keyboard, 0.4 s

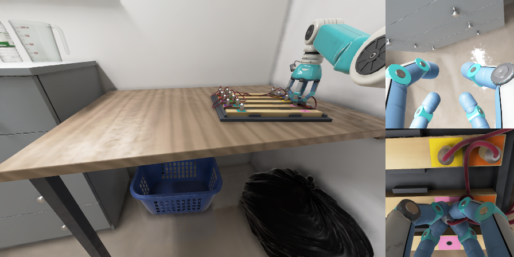R 399 155 517, 0 100 1, 68 1 -73, 5, tips 0 -10 121, 8 0 120, 0 9 120, -11 0 121. L -539 -8 167, -36 83 44, 81 4 59, 35, tips 0 25 123, 24 0 123, 0 -24 123, -23 0 123. Base. Head -14 29. Camera 205, 0 48 88, 100 0 0

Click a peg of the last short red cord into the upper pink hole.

R> r11 x5
